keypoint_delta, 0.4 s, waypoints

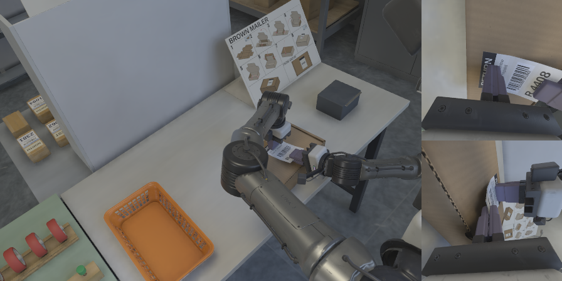R 168 871 735, -69 31 66, -22 -95 21, 0. L 105 875 796, 0 100 0, 72 0 -69, 0. Base. Camera 1743, -9 72 69, 99 12 0

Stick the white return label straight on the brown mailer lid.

R500496500503513497497487503 L499506498501501501501501500 B500500500
